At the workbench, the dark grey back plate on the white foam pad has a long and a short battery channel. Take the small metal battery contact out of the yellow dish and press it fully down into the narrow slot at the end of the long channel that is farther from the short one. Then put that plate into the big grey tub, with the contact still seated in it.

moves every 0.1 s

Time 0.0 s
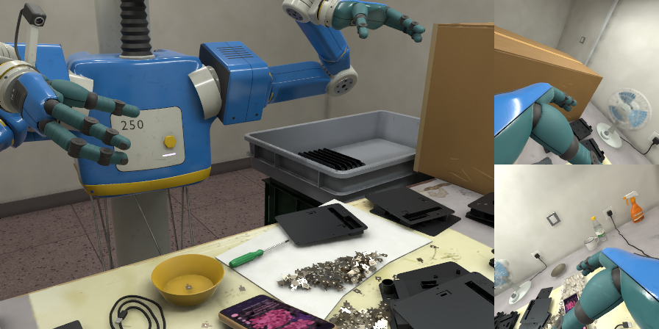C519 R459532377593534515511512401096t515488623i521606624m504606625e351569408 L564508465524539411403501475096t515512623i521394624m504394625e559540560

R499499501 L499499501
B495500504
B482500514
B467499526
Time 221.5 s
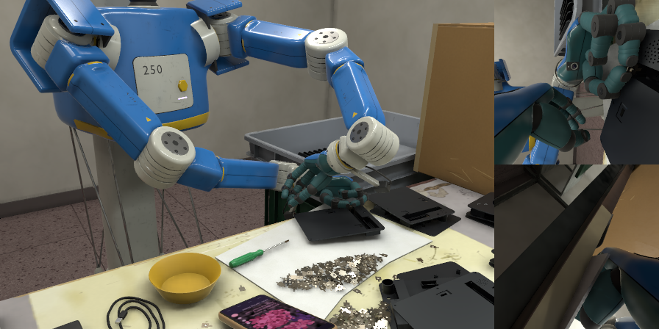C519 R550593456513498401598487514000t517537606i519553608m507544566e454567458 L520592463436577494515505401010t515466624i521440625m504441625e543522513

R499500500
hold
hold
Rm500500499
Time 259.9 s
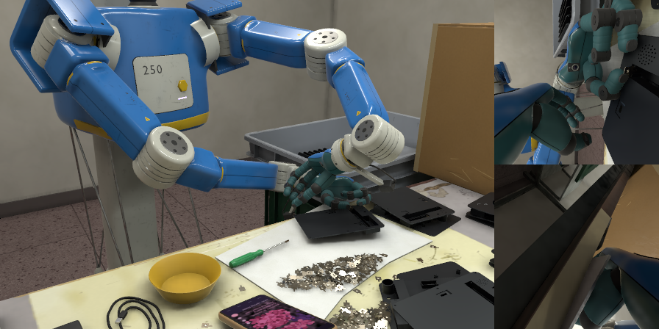C519 R552593456518497402598488518006t517532606i518562608m506543574e454567457 L522591461434575493514503401031t515476624i521430626m504430625e542522512

L508491489498508497500t500533500i500465499m500464500
L505492491500511493500t500523499m500475500
Rt501501499 L503493493501512491500t500514498m500487499
L502493494501512490500i500497499
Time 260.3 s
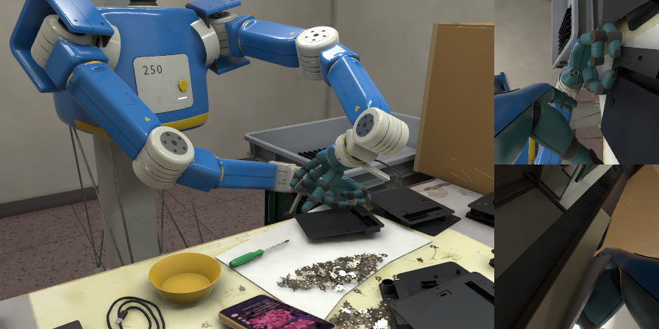C519 R552593456518497402598488518006t517532606i518562608m506543574e454567457 L525588457439579501500501400096t515509624i521395625m504395625e536521505

L503493495501511490500
L504491496501511490500
L504490497502511490500
Rt501500500 L505490497502511490500e486488489
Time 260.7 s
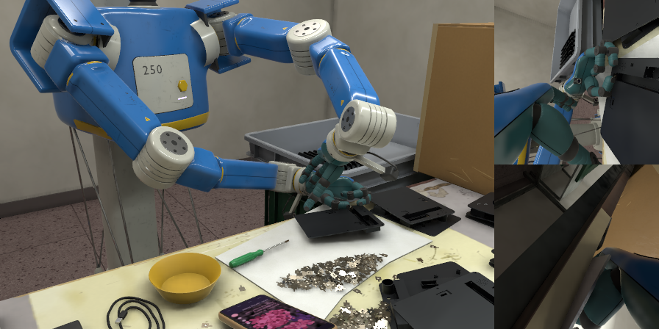C519 R552593456518497402598488518005t518532606i518562608m506543574e454567457 L527585455451587511485504401096t515512623i521396625m504394625e531517501

L506490497502511490500e485487487
L507490498502511490500e487488489
L507490499502511491500e489490492
L509489499502511491500e490490494
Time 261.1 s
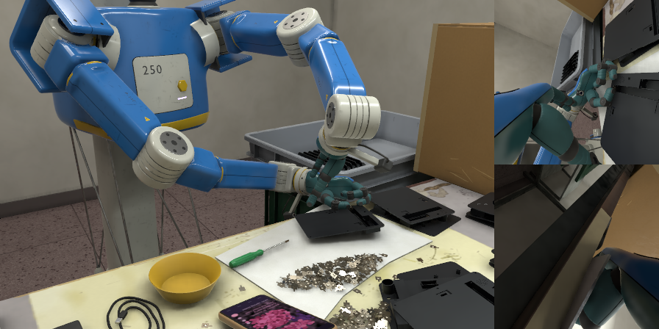C519 R552593456518497402598488518005t518532606i518562608m506543574e454567457 L531582455466592520471509405096t515512623i521396625m504394625e526511497

L510489499502511490500e490490494
Rt500499500 L511490500503511490500
L512490501504512491500
L513491502504512491500
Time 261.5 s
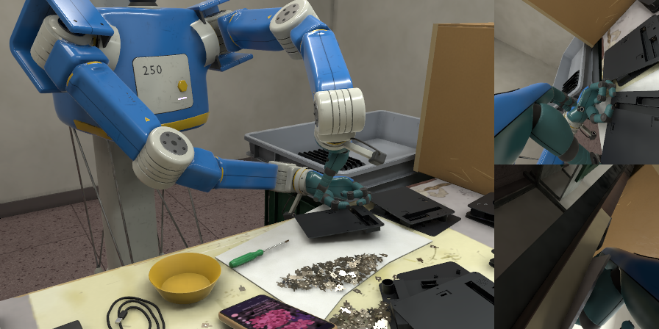C519 R552593456518497402598488518006t518532606i518562608m506543574e454567457 L536578454482594527457518411096t515512623i521396625m504394625e523507495

Rt500500501 L515491503504511492500
L516493505505511492500
L517494506506511492500
L518496507506512492500
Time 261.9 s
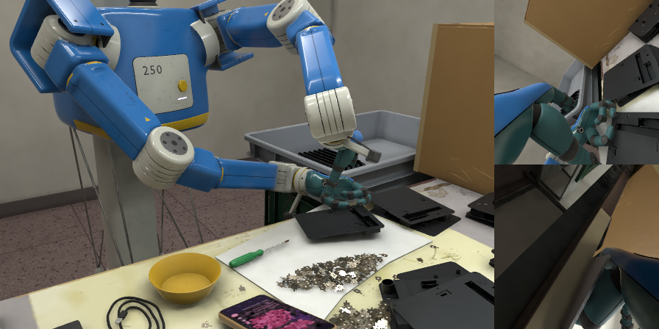C519 R552593456518497402598488518006t518532606i518562608m506543574e454567457 L544576456497594535447529420096t515512623i521396625m504394625e522505494

L519498508507511494500
Rt500500499 L519500509507511495500
L519502510508511495500
L519503511508510495500
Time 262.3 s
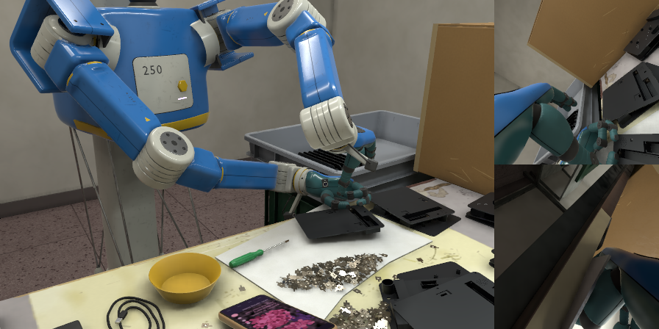C519 R552593456518497402598488518006t518532606i518562608m506543574e454567457 L552576460511589544438540433096t515512623i521396625m504394625e522504494

L518505511508510496500
L517505511507509497500
L514505510506508498500
L509502506
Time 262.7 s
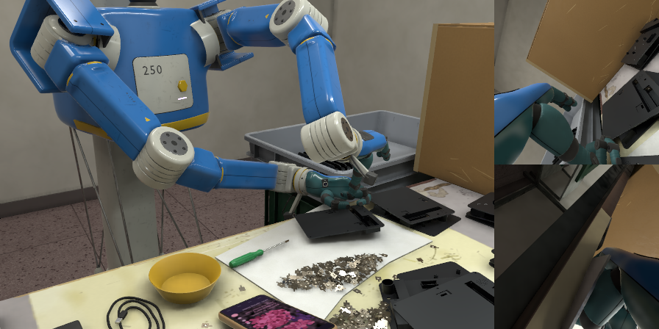C519 R552593456518497402598488518006t518532605i518562608m506543574e454567457 L560578464521584551432550446096t515512623i521396625m504394625e523505495

L503501503501502499500
hold
Rt500501500
hold
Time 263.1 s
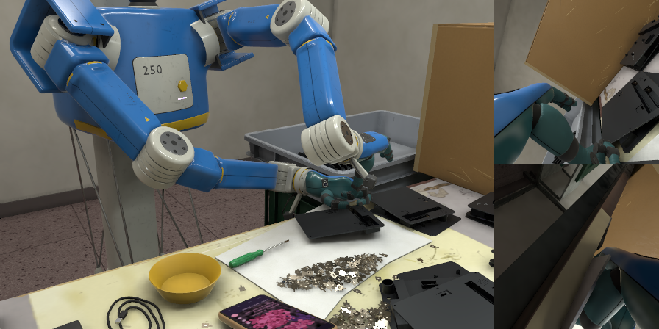C519 R552593456518497402598488518006t517532605i518562608m506543574e454567457 L561579464522583551431551448096t515512623i521396625m504394625e524505495

hold
L499498500
hold
hold
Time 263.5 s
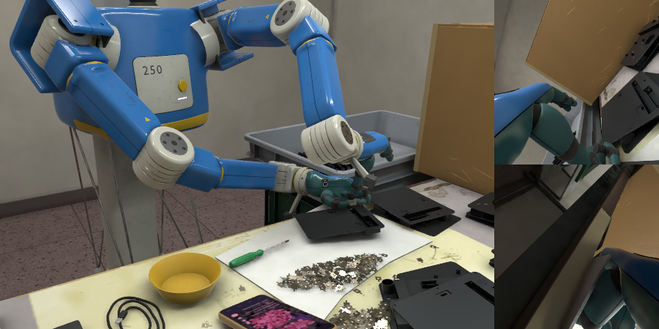C519 R552593456518497402598488518005t517533606i518562608m506543574e454567457 L561579464522583551431551448096t515512623i521396625m504394625e524505495

hold
Rt500499500
hold
hold
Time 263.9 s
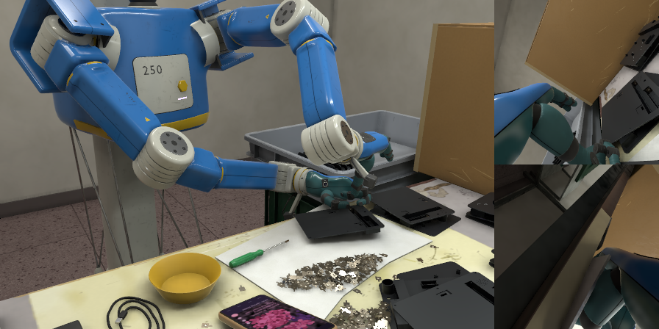C519 R552593456518497402598488518006t517532606i518562608m506543574e454567457 L561579464522583551431551448096t515512623i521396625m504394625e524505495

Rt501500500
hold
hold
hold
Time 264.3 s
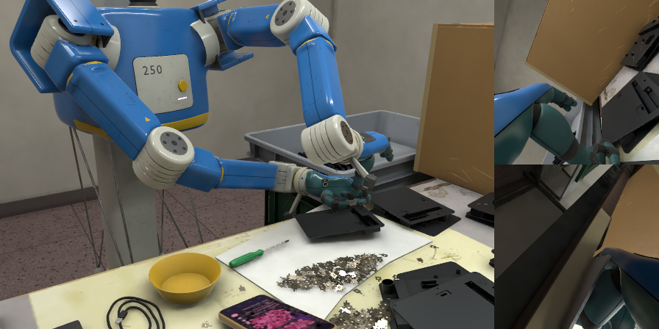C519 R552593456518497402598488518006t518532606i518562608m506543574e454567457 L561579464522583551431551448096t515512623i521396625m504394625e524505495

hold
hold
hold
hold
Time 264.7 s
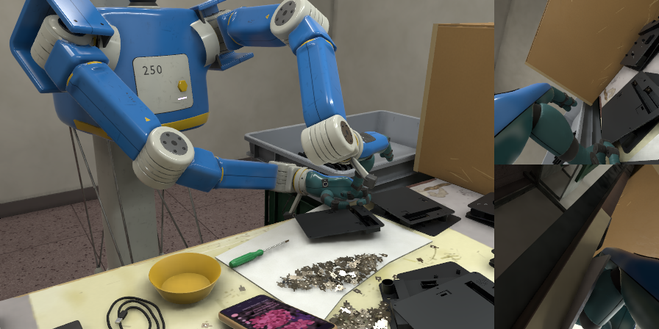C519 R552593456518497402598488518006t518532606i518562608m506543574e454567457 L561579464522583551431551448096t515512623i521396625m504394625e524505495

hold
hold
hold
hold
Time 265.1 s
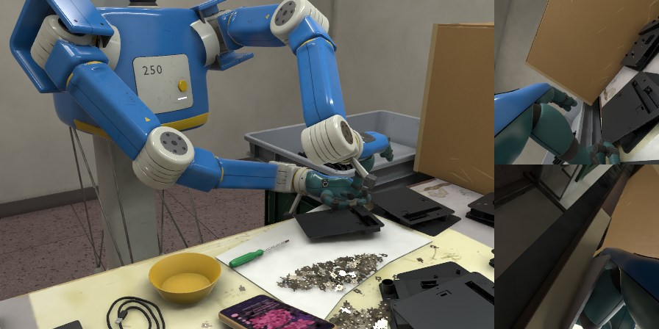C519 R552593456518497402598488518006t518532606i518562608m506543574e454567457 L561579464522583551431551448096t515512623i521396625m504394625e524505495

hold
Rt500501500
hold
hold
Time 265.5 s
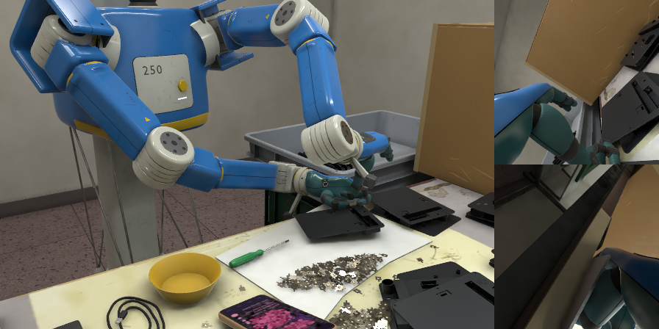C519 R552593456518497402598488518005t518532606i518562608m506543574e454567457 L561579464522583551431551448096t515512623i521396625m504394625e524505495

hold
hold
hold
hold
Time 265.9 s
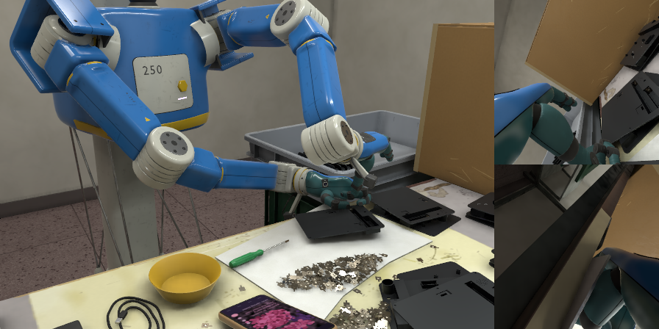C519 R552593456518497402598488518005t517533606i518562608m506543574e454567457 L561579464522583551431551448096t515512623i521396625m504394625e524505495

Rt501500500
hold
hold
Rt500499500
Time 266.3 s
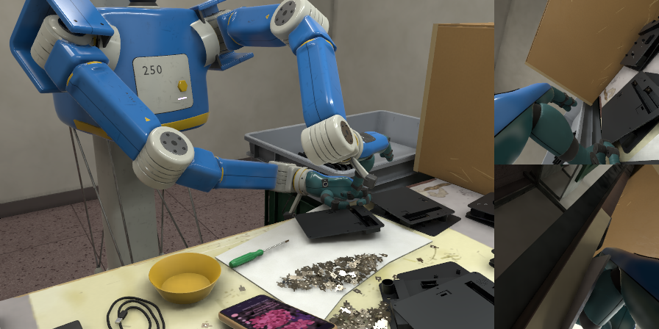C519 R552593456518497402598488518005t518532606i518562608m506543574e454567457 L561579464522583551431551448096t515512623i521396625m504394625e524505495

hold
hold
hold
hold
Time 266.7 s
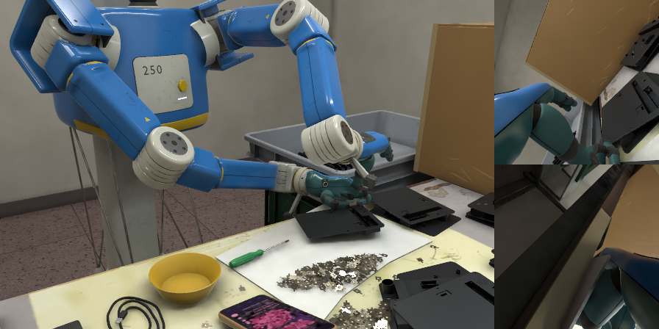C519 R552593456518497402598488518006t518532606i518562608m506543574e454567457 L561579464522583551431551448096t515512623i521396625m504394625e524505495

hold
hold
Rt500501500
hold
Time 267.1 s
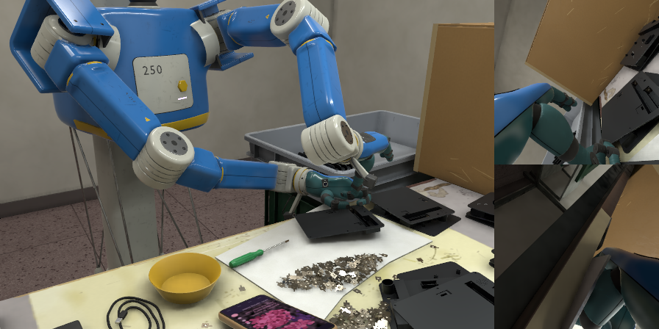C519 R552593456518497402598488518006t517532606i518562608m506543574e454567457 L561579464522583551431551448096t515512623i521396625m504394625e524505495

hold
hold
hold
Rt501500500
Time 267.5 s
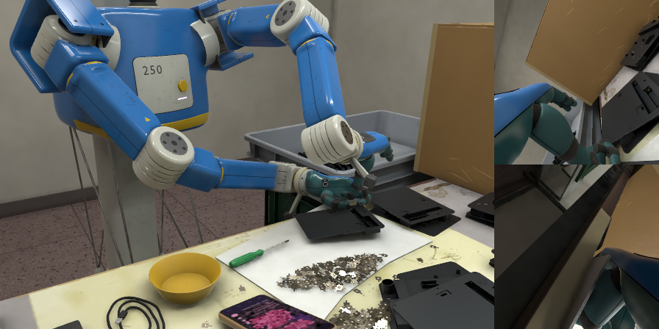C519 R552593456518497402598488518005t517532606i518562608m506543574e454567457 L561579464522583551431551448096t515512623i521396625m504394625e524505495

R498498500
hold
R498497500
R497497500
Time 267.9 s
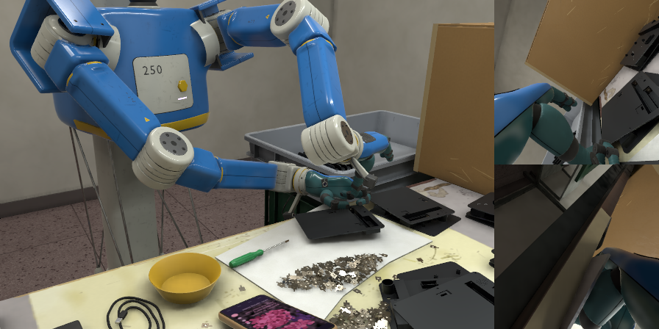C519 R552593456518497402598488518005t518532606i518562608m506543574e454567456 L561579464522583551431551448096t515512623i521396625m504394625e524505495

R496495502
R496493505t500500501
R496493509
R496495511
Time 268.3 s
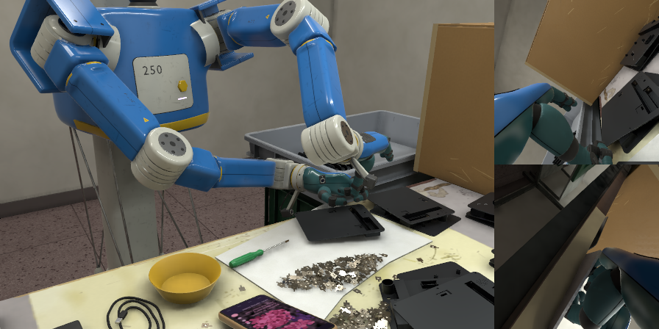C519 R550591458518497402598488518005t518532606i518562608m506543574e454567456 L561579464522583551431551448096t515512623i521396625m504394625e524505495

R495497513
R495497513
R496497512
R496497510
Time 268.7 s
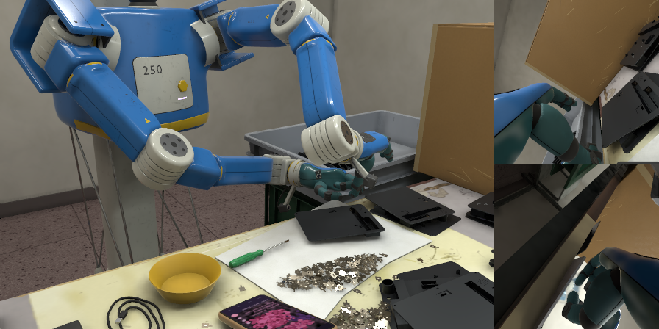C519 R549591463518497402598488518005t518532607i518562608m506543574e454568458 L561579464522583551431551448096t515512623i521396625m504394625e524505495

R497498507
hold
hold
hold
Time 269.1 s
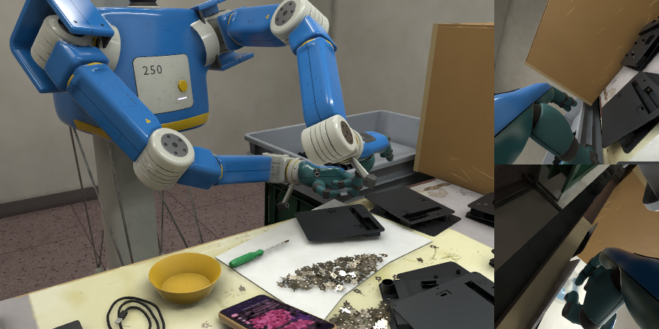C519 R548590464518497402598488518005t518532607i518562608m506543574e454568458 L561579464522583551431551448096t515512623i521396625m504394625e524505495

hold
hold
hold
hold
